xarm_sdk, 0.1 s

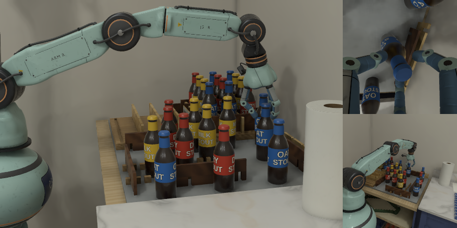R 739 -92 156, 24 10 -97, 94 -27 20, 48, tips 0 -32 147, 27 16 146, -28 16 146. Base. Camera 226 -1387 511, 17 95 -25, 98 -18 -3
arm.set_servo_cartesian([738.6, -92.2, 155.7, 168.1, -9.3, 76.0])
arm.set_gripper_position(286)
arm.move_thumb(0.0, -31.6, 146.5)
arm.move_index(27.4, 16.1, 146.1)
arm.move_middle(-28.0, 16.0, 146.4)
base.move(0.0, 0.0, 0.0)

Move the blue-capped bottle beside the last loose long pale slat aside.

arm.set_servo_cartesian([738.5, -92.4, 156.1, 168.0, -9.3, 76.0])
arm.set_gripper_position(266)
arm.move_thumb(0.0, -25.7, 146.5)
arm.move_index(23.0, 13.2, 146.1)
arm.move_middle(-23.0, 13.1, 146.3)
